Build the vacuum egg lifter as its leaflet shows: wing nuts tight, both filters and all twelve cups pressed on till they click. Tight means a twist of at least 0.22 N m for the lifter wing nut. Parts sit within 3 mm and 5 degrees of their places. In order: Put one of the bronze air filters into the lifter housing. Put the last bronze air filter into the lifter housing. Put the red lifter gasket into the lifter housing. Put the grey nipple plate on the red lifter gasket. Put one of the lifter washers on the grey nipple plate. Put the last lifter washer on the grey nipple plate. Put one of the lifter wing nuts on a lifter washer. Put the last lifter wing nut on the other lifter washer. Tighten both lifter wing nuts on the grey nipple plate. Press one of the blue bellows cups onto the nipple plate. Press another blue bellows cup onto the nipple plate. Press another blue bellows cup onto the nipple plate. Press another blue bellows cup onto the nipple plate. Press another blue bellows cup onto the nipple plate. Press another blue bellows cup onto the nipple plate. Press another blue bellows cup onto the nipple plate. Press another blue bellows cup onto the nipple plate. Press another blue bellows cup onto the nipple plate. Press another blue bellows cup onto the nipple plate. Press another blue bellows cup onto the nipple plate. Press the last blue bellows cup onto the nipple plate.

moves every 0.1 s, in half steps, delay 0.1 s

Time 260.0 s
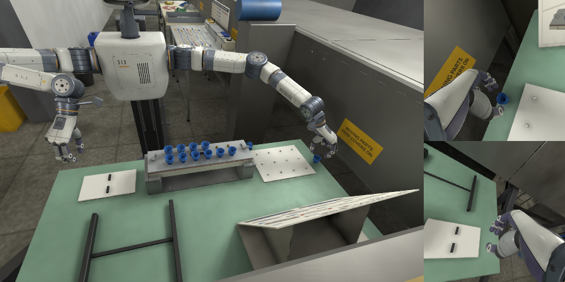C540 R391629378501600501485501401026t515527625i524567625m506568625r490540566l479539560e313567412 L630655420500600500410500544043t515483624i523424625m506424625r490460566l479461559e556588493

L500534500
L500528500
L500516498
hold
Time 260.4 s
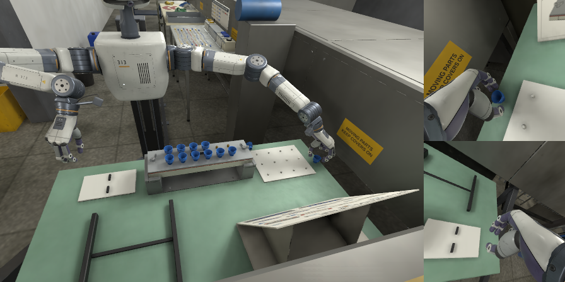C540 R391629378501600501485501401026t515527625i524567625m506568625r490540566l479539560e313567412 L630662420500600500410500544043t515483624i523424625m506424625r490460566l479461559e556591491

hold
Lt500494500i500505500m500505500
Lt500488500i500511500m500511500
Li500511500m500511500
Lt500489500i500511500m500511500
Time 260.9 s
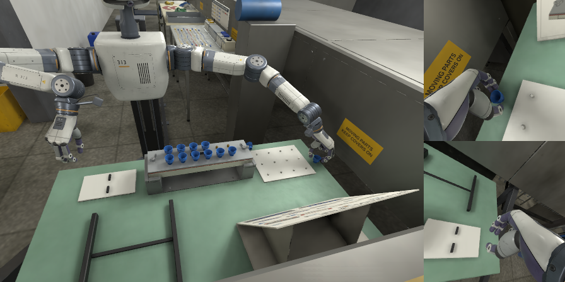C540 R391629378501600501485501401026t515527625i524567625m506568625r490540566l479539560e313567412 L630662420500600500410500544033t515477624i523429625m506429625r490460566l479461559e556591491

Lt500493498i500502499m500502499r500500499
Lt502480493i499506497m500507496r500500497l500500498
Lt503469487i498511495m499512493
Li498513495m499514493r500500497l501500497
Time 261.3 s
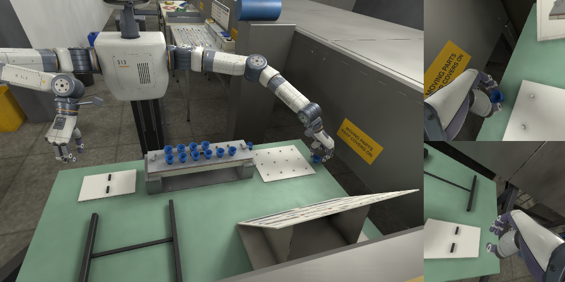C540 R391629378501600501485501401026t515527625i524567625m506568625r490540566l479539560e313567412 L630662420500600500410500544023t515472624i524434625m506433625r490460565l479461559e556591491

L500498500t503472488i498516495m499517493r500500497l501499497
L500484500t502473489i498516495
L500464500r500500497l500499498
L500434500l500500498
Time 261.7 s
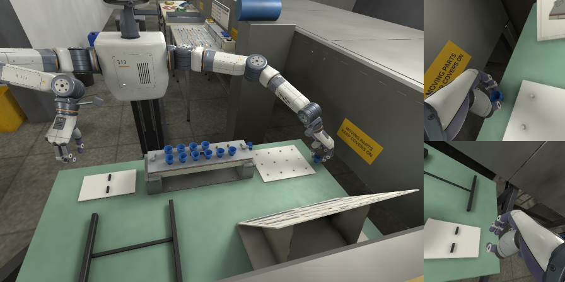C540 R391629378501600501485501401026t515527625i524567625m506568625r490540566l479539560e313567412 L630662420500600500410500544018t516468623i523435624m506434624r490460562l479460555e556591491

L496408499m500515494r500499497l500500498
L485388499
L470384497r500499498l500499498e502466534
L449392494e501468539
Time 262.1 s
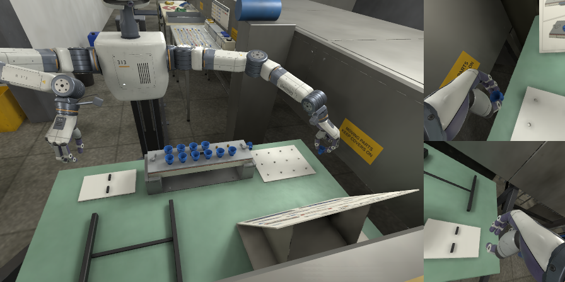C540 R391629378501600501485501401026t515527625i524567625m506568625r490540566l479539560e313567412 L630648420500600500410500544018t516469623i523436624m507435624r490459558l478460553e557586496

L426406491
L405430490r500499499l500499499
L391452489
L382476487
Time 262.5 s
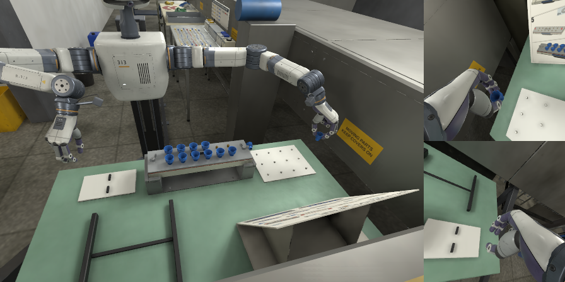C540 R391629378501600501485501401026t515527625i524567625m506568625r490540566l479539560e313567412 L616626418501600499410501544018t516469623i523436624m507435624r490459557l478459551e557582504

L375490486
L375500484
L373502485502500501500
L373504485
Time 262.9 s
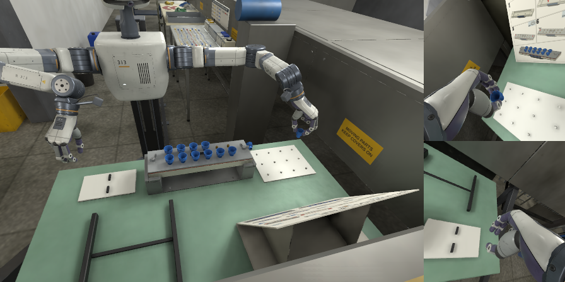C540 R391629378501600501485501401026t515527625i524567625m506568625r490540566l479539560e313567412 L593622416501600499410501544018t516469623i523436624m507435624r490458556l478458551e557583509

L373504485e500490482
L373504485e500484473
L373502485e499478469
L373504485
